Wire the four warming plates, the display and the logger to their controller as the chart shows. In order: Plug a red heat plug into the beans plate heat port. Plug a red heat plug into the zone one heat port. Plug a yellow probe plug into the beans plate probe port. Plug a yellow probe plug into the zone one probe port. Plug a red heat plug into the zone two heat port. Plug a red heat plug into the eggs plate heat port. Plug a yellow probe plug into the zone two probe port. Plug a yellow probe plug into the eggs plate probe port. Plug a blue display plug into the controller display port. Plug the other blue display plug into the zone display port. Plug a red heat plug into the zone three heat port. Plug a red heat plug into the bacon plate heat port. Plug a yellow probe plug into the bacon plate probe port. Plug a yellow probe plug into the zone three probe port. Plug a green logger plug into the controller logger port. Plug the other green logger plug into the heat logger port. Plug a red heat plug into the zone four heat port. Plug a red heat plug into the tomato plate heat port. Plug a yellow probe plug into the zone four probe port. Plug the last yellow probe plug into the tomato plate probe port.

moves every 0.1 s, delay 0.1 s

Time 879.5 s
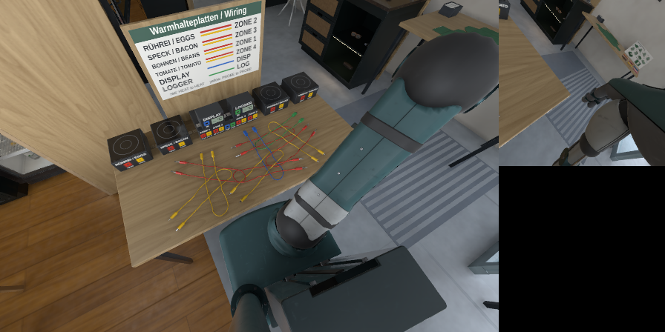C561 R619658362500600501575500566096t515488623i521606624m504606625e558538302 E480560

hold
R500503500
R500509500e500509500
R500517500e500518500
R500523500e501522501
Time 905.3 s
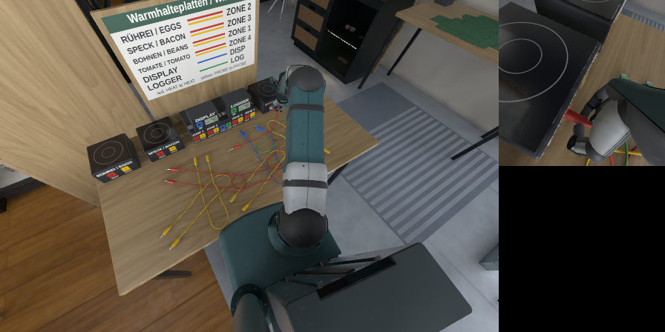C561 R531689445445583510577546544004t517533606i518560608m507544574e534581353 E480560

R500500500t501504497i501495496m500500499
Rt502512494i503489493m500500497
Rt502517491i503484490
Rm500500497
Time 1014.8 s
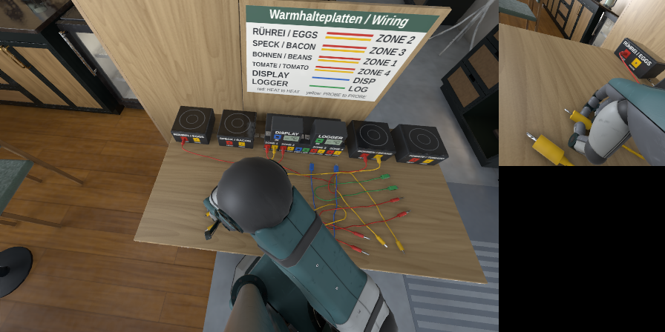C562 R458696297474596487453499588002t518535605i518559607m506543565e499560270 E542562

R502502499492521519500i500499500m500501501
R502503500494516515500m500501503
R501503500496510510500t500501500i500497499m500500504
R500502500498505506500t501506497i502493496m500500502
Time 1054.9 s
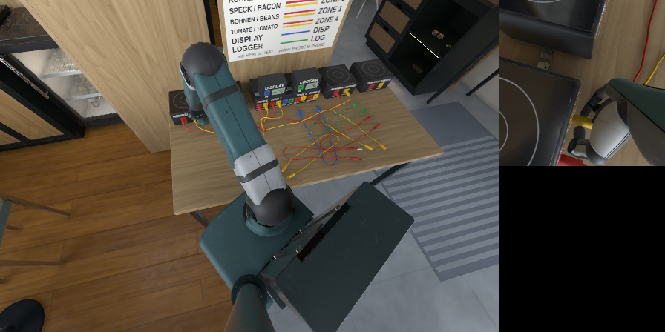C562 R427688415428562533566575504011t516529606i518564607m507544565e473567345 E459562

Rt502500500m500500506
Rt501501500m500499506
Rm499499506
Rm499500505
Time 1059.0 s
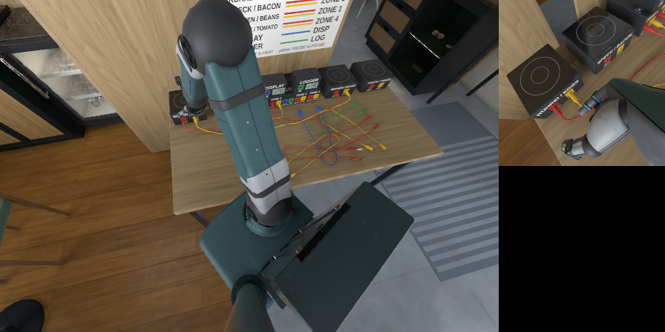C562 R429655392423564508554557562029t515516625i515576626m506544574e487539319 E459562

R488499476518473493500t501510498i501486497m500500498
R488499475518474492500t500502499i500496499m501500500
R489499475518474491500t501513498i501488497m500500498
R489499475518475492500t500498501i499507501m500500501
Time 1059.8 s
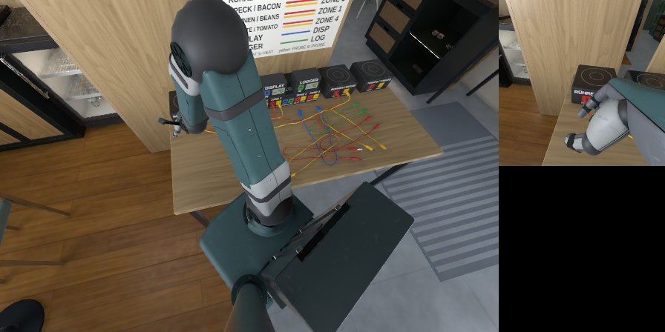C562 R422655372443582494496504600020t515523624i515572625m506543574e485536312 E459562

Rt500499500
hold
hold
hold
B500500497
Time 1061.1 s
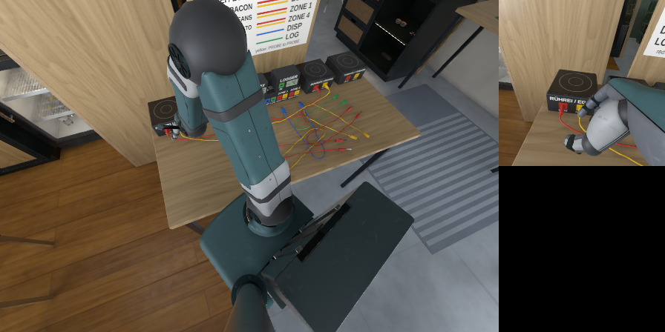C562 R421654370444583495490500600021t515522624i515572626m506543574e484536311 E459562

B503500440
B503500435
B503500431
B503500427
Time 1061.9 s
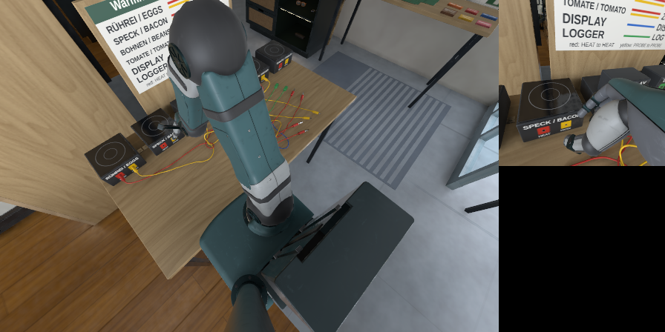C562 R421655370445583495491500600021t515522624i515572626m506543574e485536312 E459562

B504500417
B504500417
B504500418
B504500418
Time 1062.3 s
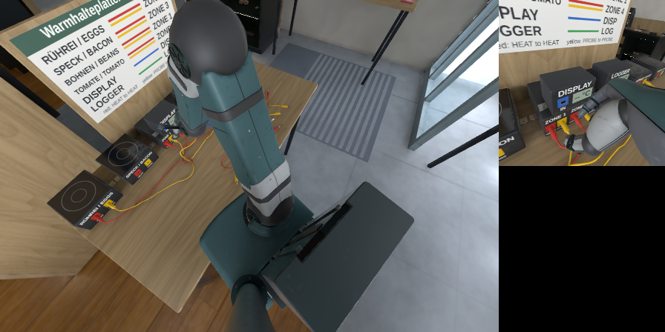C562 R421655370445583495491500600021t515522624i515572626m506543574e484536310 E459562

B504500420
B504500422
B503500426
B503500428
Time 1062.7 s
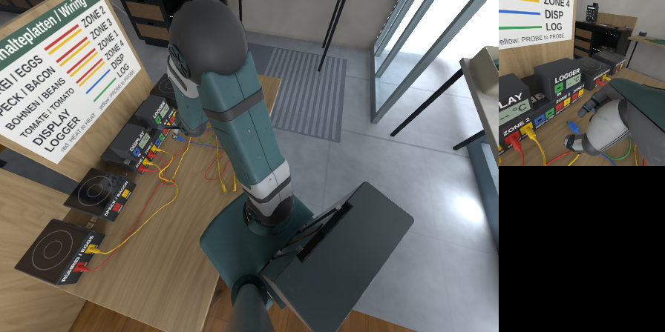C562 R421655370445583495491500600021t515522624i515572626m506543574e485536312 E459562

B503500432
B503500437
R500500500 B503500443
B503500449
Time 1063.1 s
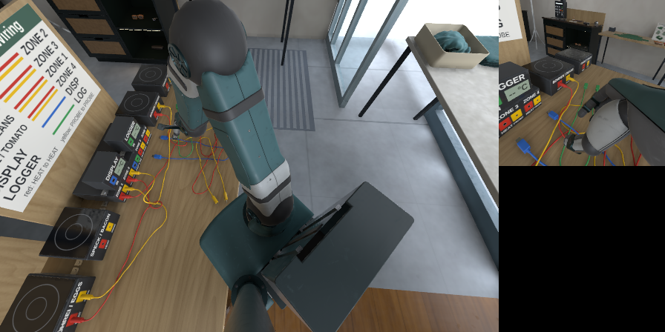C562 R421655370444583495491500600021t515522624i515572626m506543574e485536312 E459562

B503500454
R500500500 B502500460
B502500467
B501500473
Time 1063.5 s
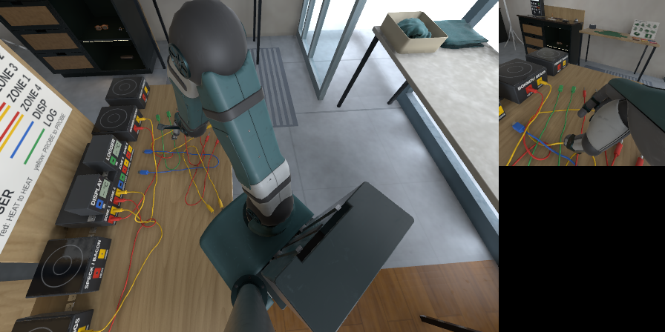C562 R421655370444583495490500600021t515522624i515572626m506543574e484536311 E459562

B501500480
B501500487
R499500499
hold
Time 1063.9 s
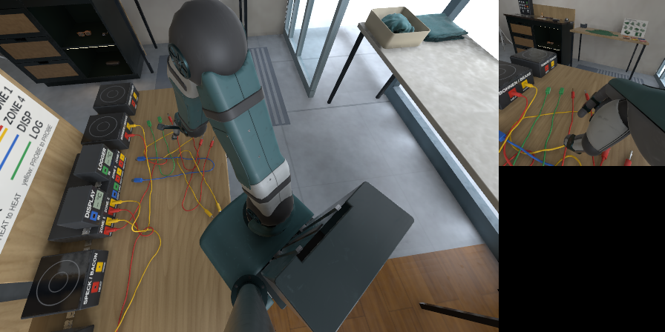C562 R421655369444583495490500600021t515522624i515572626m506543574e485536312 E459562

R500499500
hold
hold
E501500
E512500
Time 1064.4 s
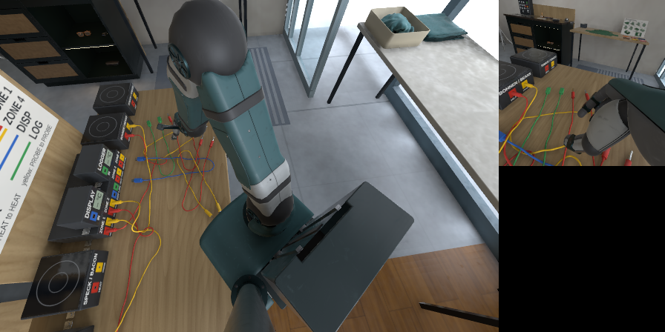C562 R421654370444583495490500600021t515522624i515572626m506543574e485536312 E459562

E536500
E568500
E600500
E625500
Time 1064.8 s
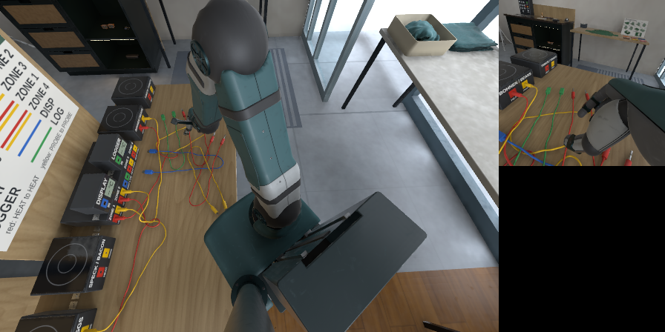C562 R439654378444583502503500600021t515522624i515572626m506543574e495536313 E466562

E640500
E643500
E635500
E616500
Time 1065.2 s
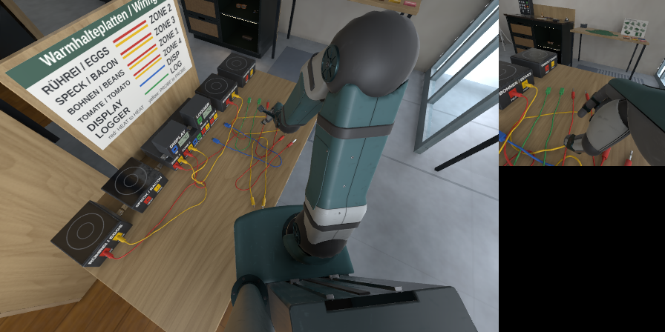C562 R528654387454583532557500582021t515522624i515572626m506543574e540536301 E499562

E586500
E551500
hold
hold
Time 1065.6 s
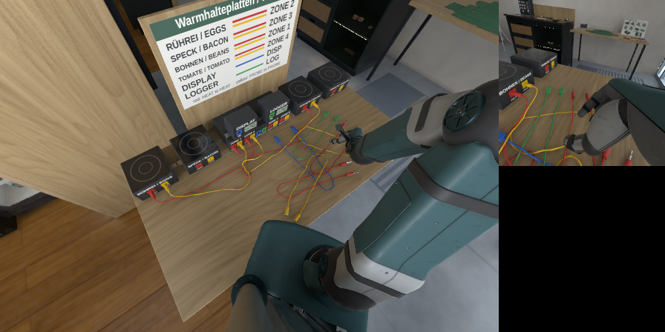C562 R591654359472583549587500550021t515522624i515572626m506543574e565536277 E524562

hold
hold
hold
hold
R493502505502499501500
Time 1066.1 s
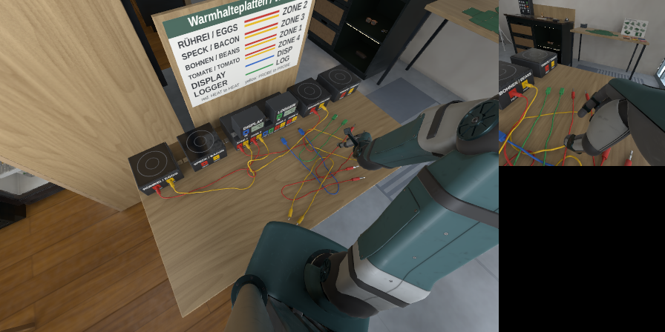C562 R593654357473583549588500548021t515522624i515572626m506543574e566536275 E525562

R486505511504499502500
R477509517506498503500
R470510522508497503500
R464512525510496504500
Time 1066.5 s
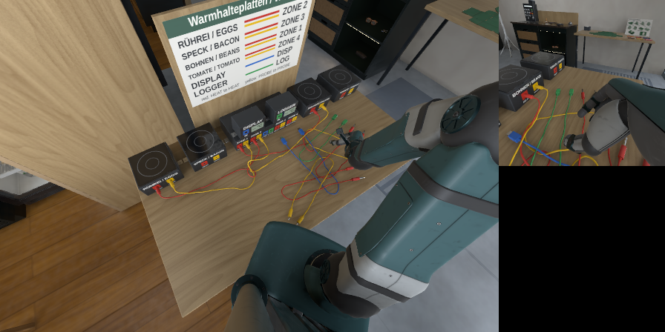C562 R584657365468577555586499551021t515522624i515572626m506543574e565540283 E525562

R462513527511496506500
R462513528510497507500
R462513528510496507500
R462513528510496507500
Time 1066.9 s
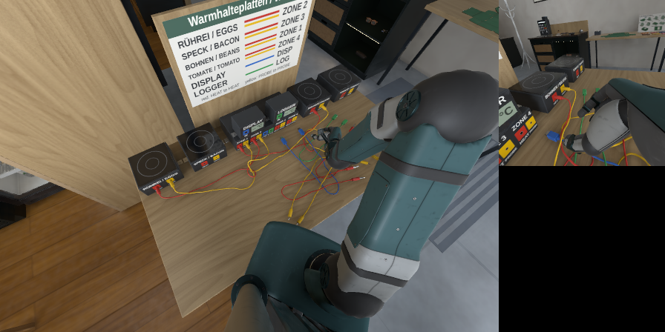C562 R570662376460567563584499555021t515522624i515572626m506543574e562546293 E525562

R463515527510496507500
R468520522508497507500
R475526518506498506500
R484530512504499504500
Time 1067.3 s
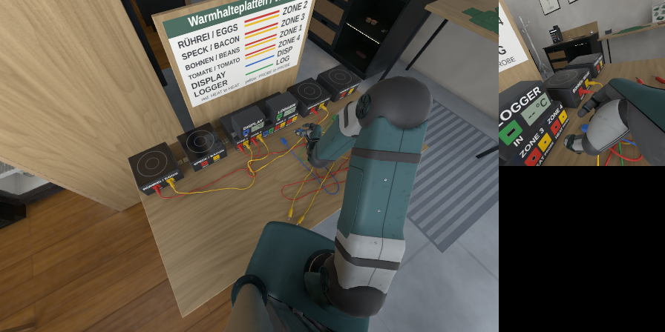C562 R554671387450553569581500559021t515522624i515572626m506543574e556562309 E525562

R492531506503499502500
R497525502
R499517500
R500509499
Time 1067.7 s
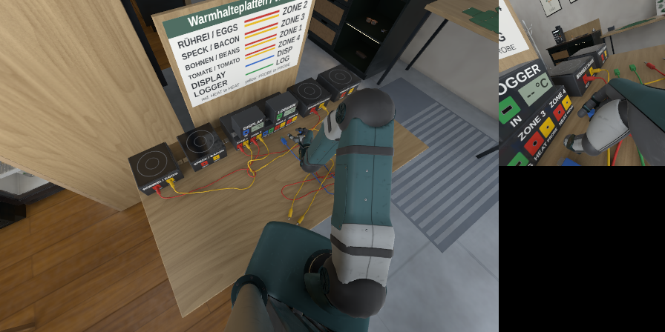C562 R551681389448550569580500560021t515522624i515572626m506543574e555571315 E525562

hold
hold
hold
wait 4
R499500499498499499500
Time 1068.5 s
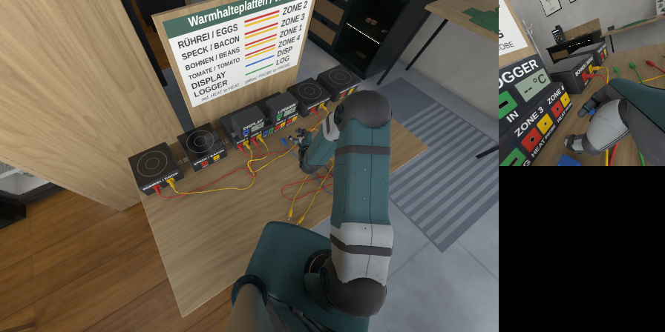C562 R551683389448550569580500560021t515522624i515572626m506543574e555573316 E525562

R497500499496498497500
R495500498494496494500
R493500497492494492500
R491501496491493491500
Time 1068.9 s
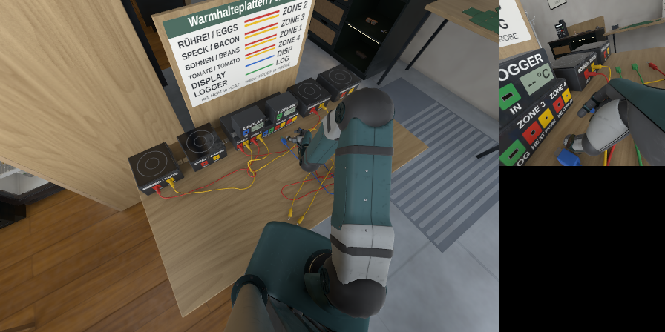C562 R550683388449558563577499563021t515522624i515572626m506543574e555571315 E525562

R490501496490492490500
R490501496490491490500
R490501496490491491500
R490502496491492492500
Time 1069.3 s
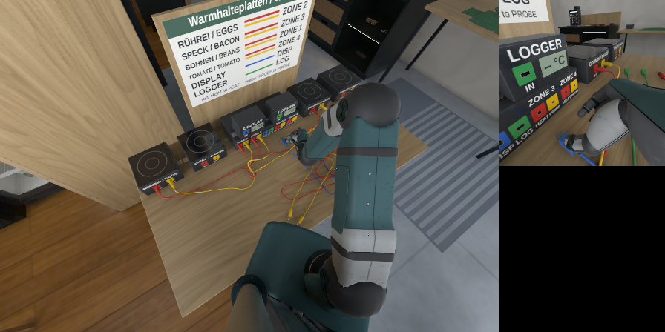C562 R546685386452574548569498573021t515522624i515572626m506543574e553565312 E525562

R492503497492492493500
R494507499494494495500
R497512499496497497500
R499514499
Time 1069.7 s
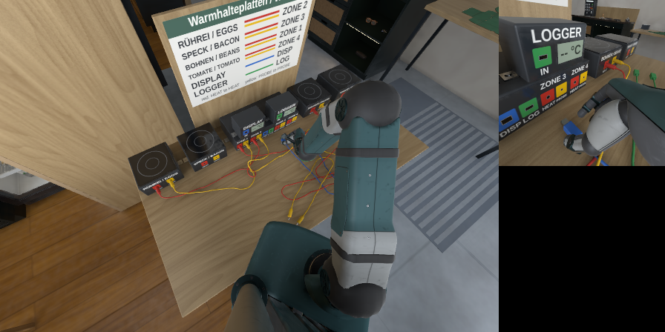C562 R543687384455582535561500579021t515522624i515572626m506543574e551563310 E525562

R499512500t500506500i500493500
R499507500t500502500i500497500
R500503499t500509498i501491498m500500499
Rt501516496i502483495m500500497
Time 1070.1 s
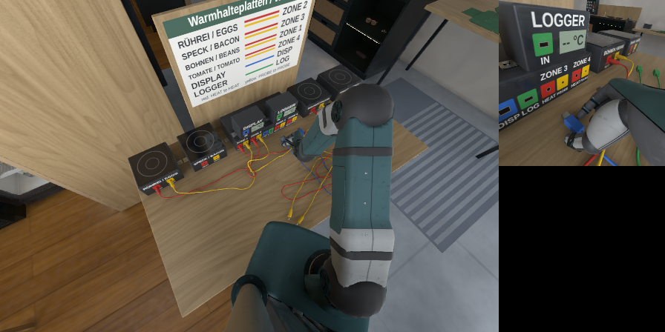C562 R543691384455583534561500579016t516525624i516569625m506543574e551567313 E525562

Rt501520495i502480494
Rt500515496m500500497
Rt500513496m500500497
R501501500502502502500t500514496i502487496m500500497
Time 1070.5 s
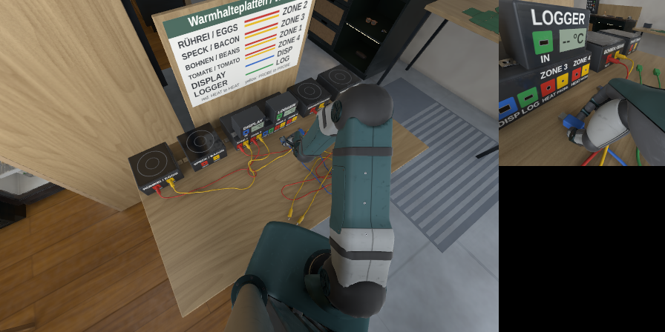C562 R543691384455583534561500579004t517533623i516560623m506543570e551567313 E525562

R501502499505505506500m500500497
R501503498509508510500t500512496i502488496m500500497
R501504497512510513500t500514495i502486495m500500497
R501505497514510514500m500500497
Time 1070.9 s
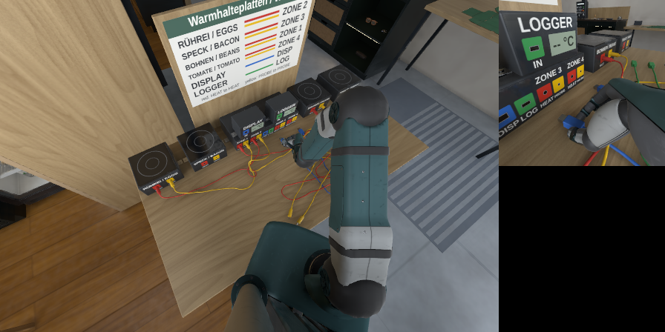C562 R543692384449571549569500572003t516534623i516560624m506544566e551571315 E525562

R501505497515509515500i503485495m500500497
R501504498512507512500t501514496m500501498
R501503499509504508500
R501502499505502504500
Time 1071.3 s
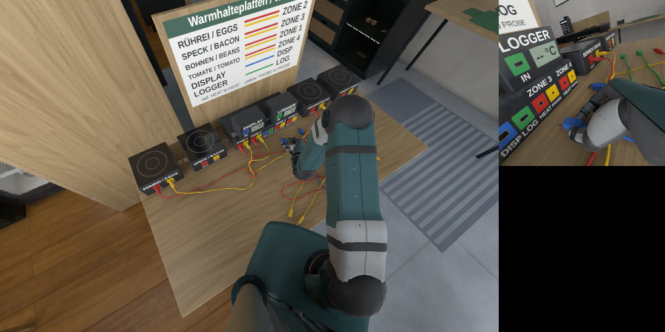C562 R543692384445553564576500565003t516534623i517560624m506544563e551578319 E525562

hold
hold
R500493500
R501484500
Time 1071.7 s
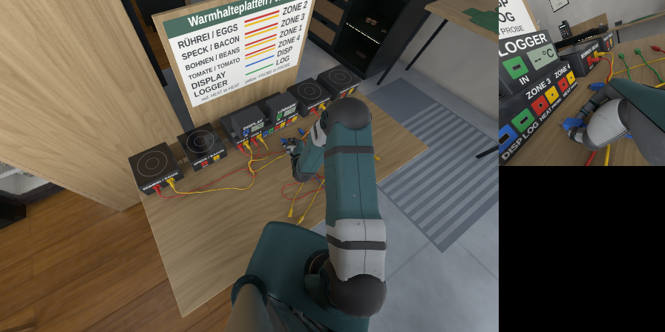C562 R543692383444551566576500565004t516534623i517561624m506544563e551581320 E525562

R503477501t501511497i501487496m500501499
R506475500500501500500t501505499i500493498
R514471501500503500500t501504499i500495499
R522469501500504500500
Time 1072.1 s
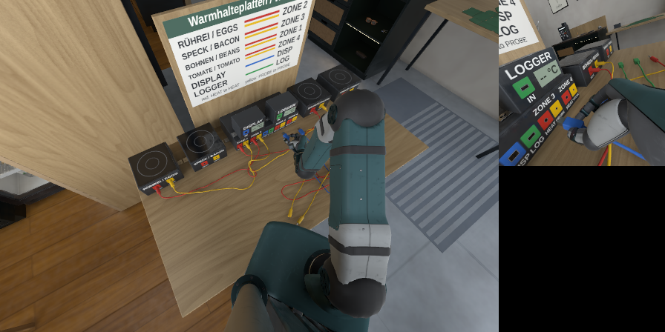C562 R546680384446551567578500563005t516532624i516560625m506545562e553569314 E525562

R532475501500506499500t501507498i500493498
R538485501499507499500
R533493501499506499500
R524497501500504499500
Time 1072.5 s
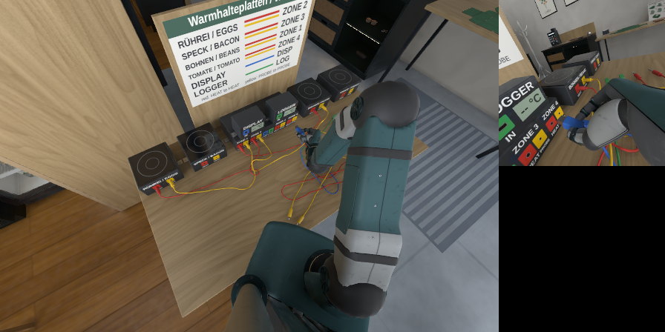C562 R559672384452552571583499556005t516533624i516561625m506545562e558563310 E525562

R513499501
R505500500500501500500
hold
hold
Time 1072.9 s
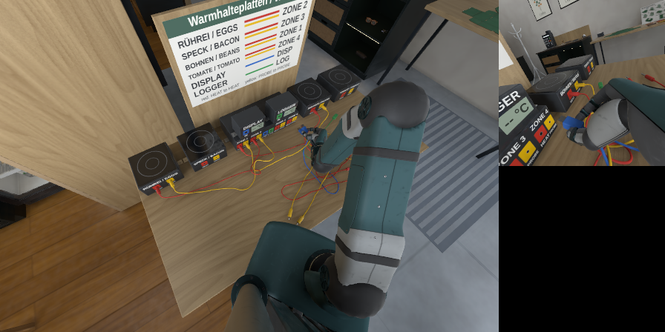C562 R564672384455552573584499554005t516533624i516561625m506545562e561562309 E525562

hold
hold
B493500502
B480500507
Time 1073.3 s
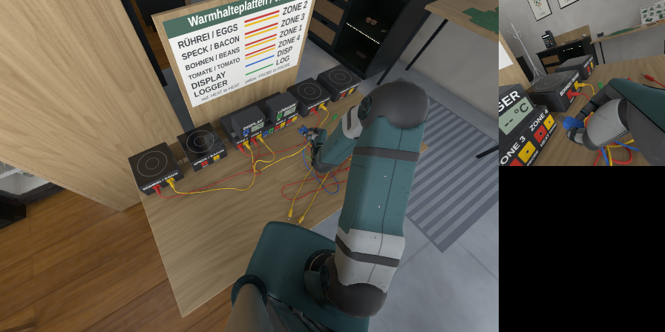C563 R564672384455552572584499554005t516533624i516561625m506545562e560562308 E525562

B465500512
B453499517
B446499520
B444499520
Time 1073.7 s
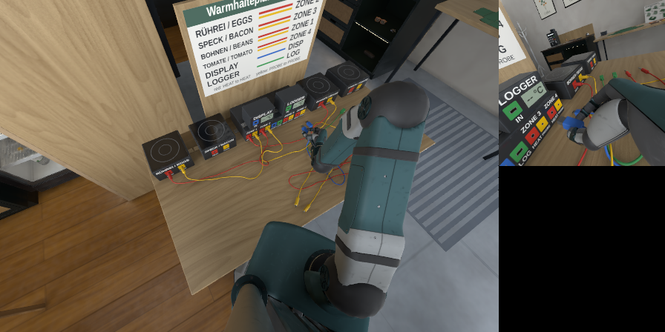C562 R564672384455552572584499554005t516533624i516561625m506545562e561562309 E525562

B446499518
B452499516
B464499512
B478500507
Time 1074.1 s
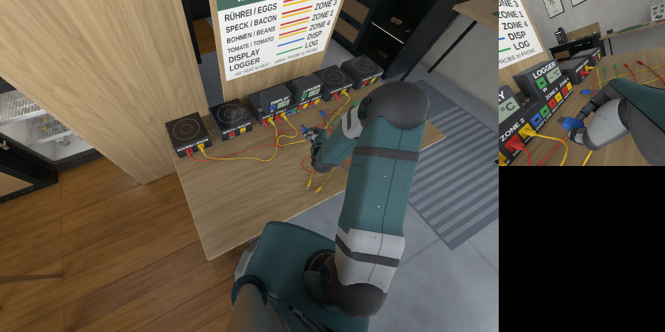C562 R564672385455552573584499553005t516533624i516561625m506545562e563562311 E525562

hold
hold
hold
hold
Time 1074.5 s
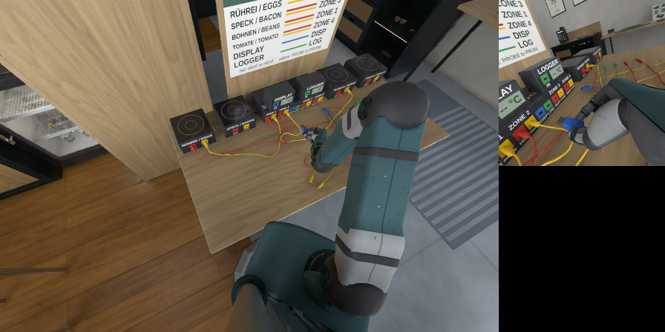C562 R564672384455552573584499554005t515533624i516561625m506545562e561562308 E525562

hold
hold
hold
hold
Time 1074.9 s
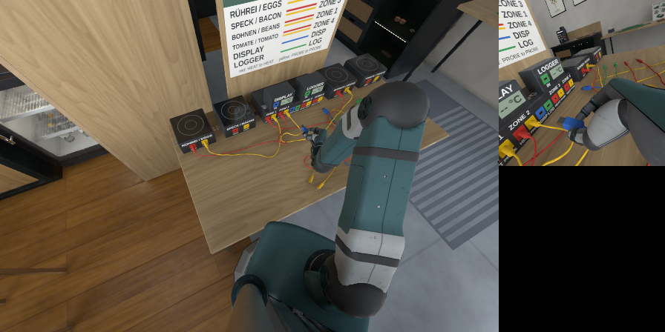C562 R564672384455552573584499554005t515533624i516561625m506545562e561562309 E525562

R506500506500501500500
R514500513500502500500
R522500521500504500500
R529499527500505500500
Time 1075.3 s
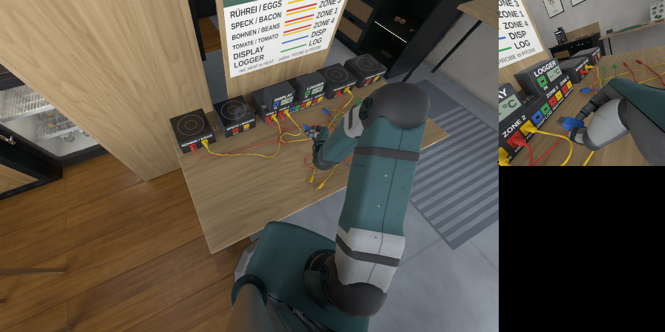C562 R569672390457552574586499551005t516533624i516561625m506545562e563564310 E525562

R534499531500505500500t501507498i501492497
R536500532500505500500t502510498i502490497
R537500533500505500500t502512497i502488496
R537500533500505500500t501514496i502487496
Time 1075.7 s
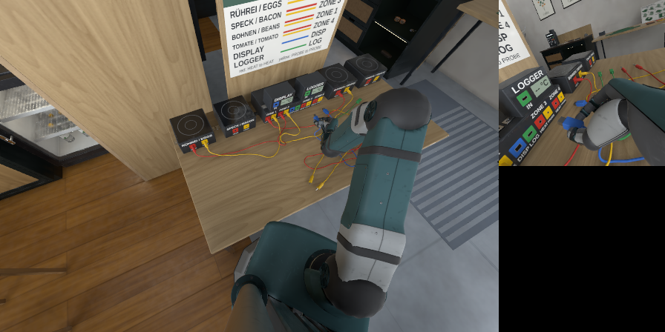C562 R584672405462552577589499545005t517533624i516560625m506545562e569569312 E525562

R536499531500504499500t501515495i502484495
R533499527500504499500t501517494i503482493
R525499520
R517500513500502500500i503482493
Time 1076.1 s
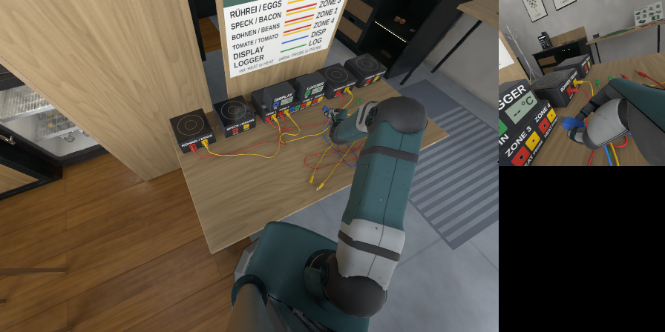C562 R597672417466552578591499540004t516534624i516560625m506545562e573576314 E525562

R510499506t501515495i502485495
Rt501509497i502491497
Rt500507498i501492498
hold
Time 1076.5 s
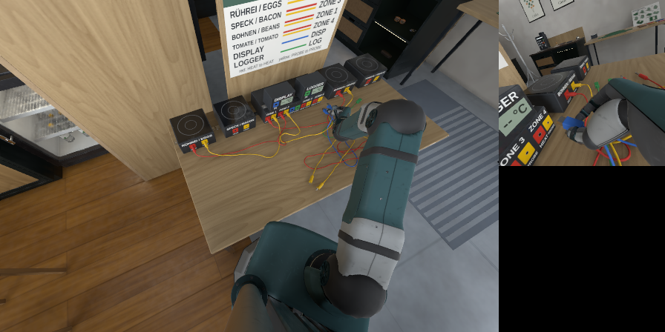C562 R599672418467552579592499539005t516533624i516560625m506545562e574577314 E525562

B499500500
B492500503
B478500508
B464500514
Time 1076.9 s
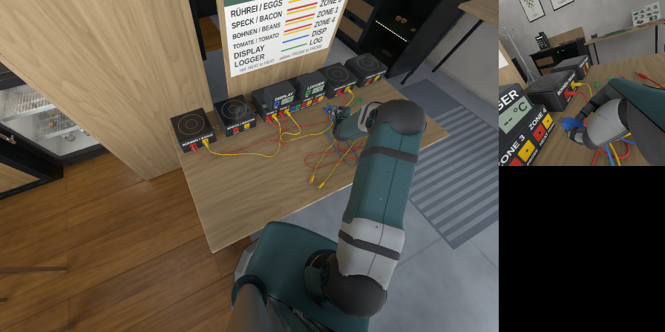C563 R599673418467552579592499539005t516533624i515560625m506545562e574577314 E525562

B452499518
B446499521
R500500499 B444499520
B447499519
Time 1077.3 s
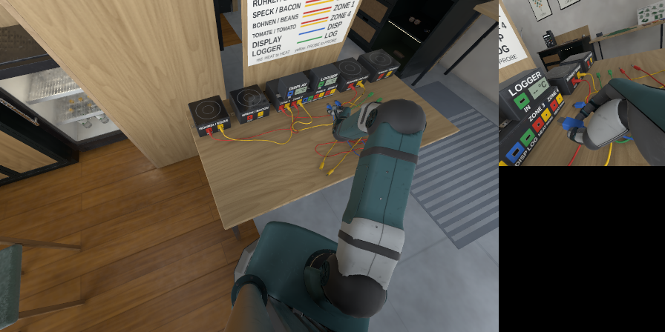C562 R599672418467552579592499539005t516533624i515560625m506545562e574577314 E525562

B454499517
B466499512
B481500506
hold
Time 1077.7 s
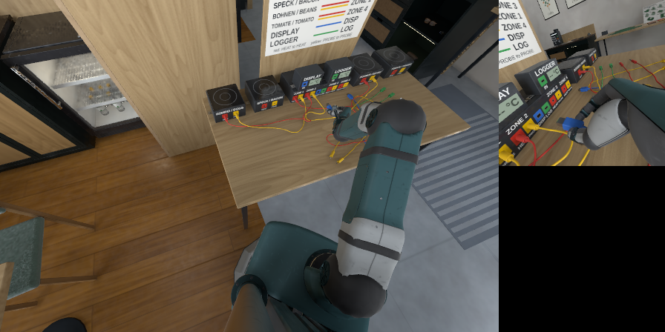C562 R599672419467552579592499539005t515533624i515561625m506545562e575577315 E525562

hold
hold
hold
hold
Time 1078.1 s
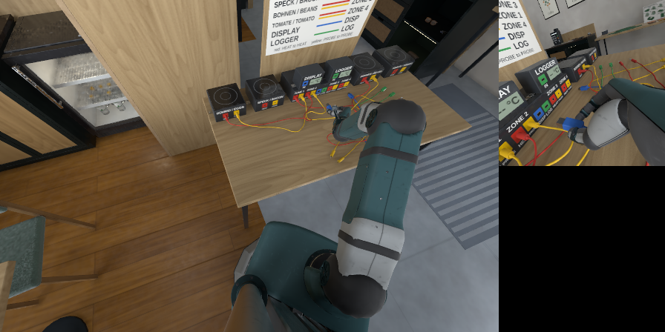C562 R599672419467552579592499539005t515533624i515561625m506545562e574577315 E525562

hold
Rt503507498
hold
hold
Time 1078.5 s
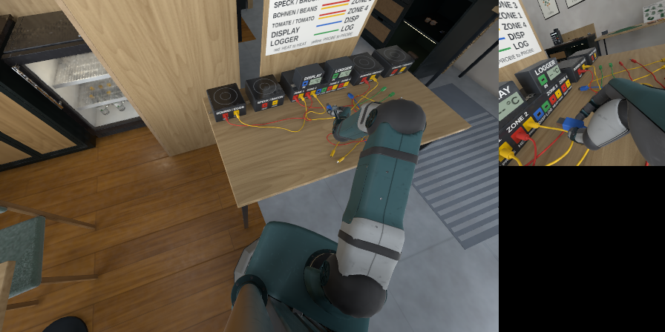C562 R599672418467552579592499539005t516533624i515561625m506545562e574577314 E525562

hold
hold
R508500496500501500500
R517500493500503500500
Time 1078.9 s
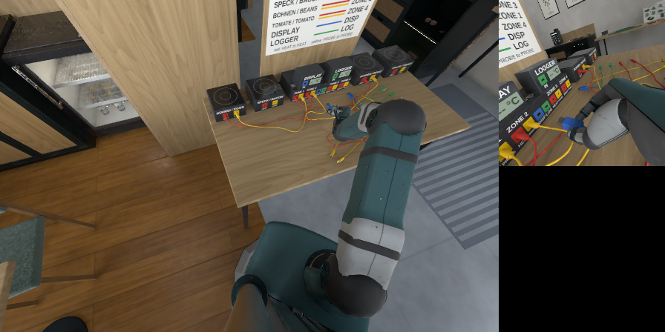C562 R599672418467552579592499539005t516533624i515561625m506545562e574577314 E525562

R527500488500505500500
R536500484500506500500
R541499482500507500500
R544500481500508500500
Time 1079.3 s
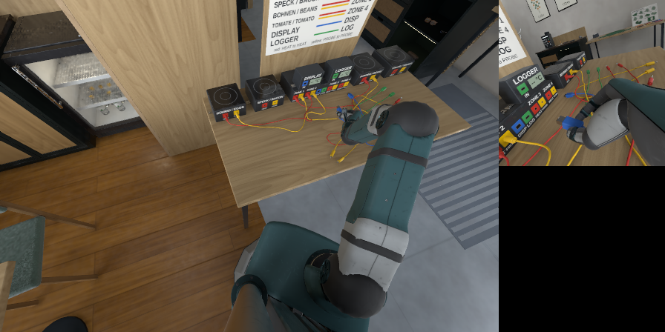C562 R615672412474552582595499531005t517533624i515561625m506545562e581576311 E525562

R545500480500508500500
R545501480500508500500
R543500481500507500500t499507498
R539500483500507500500
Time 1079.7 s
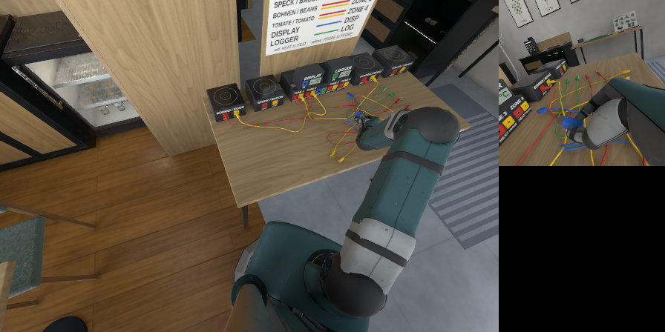C562 R634672404484552584598499519005t517533624i515560625m506545562e589577308 E525562

R529500487500505500500
R519500491500503500500
R510499495
hold
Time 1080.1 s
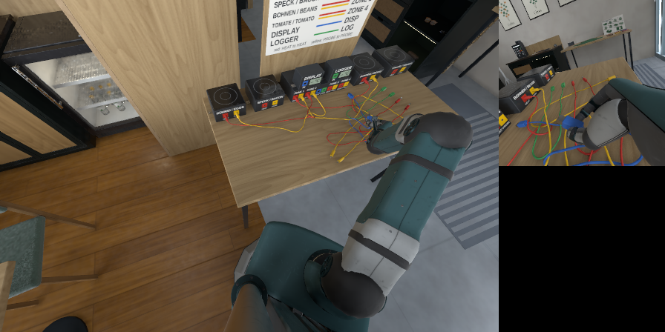C562 R643672400488552585599499514005t516533624i515560625m506545562e592577306 E525562

hold
R501500500500500500500
hold
B499500502
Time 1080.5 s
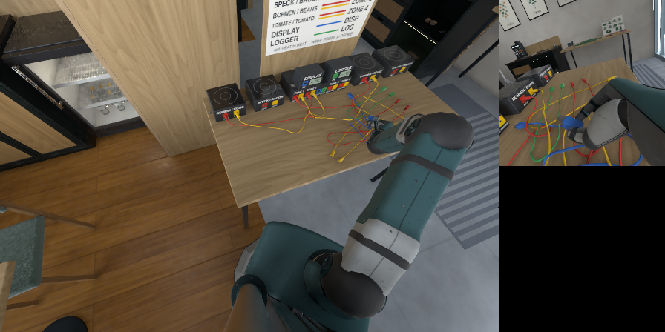C562 R643672400488552585599499514005t516533624i515560625m506545562e592577306 E525562

B493500514
B484500532
R498498499 B476499548
R498498499 B472499557
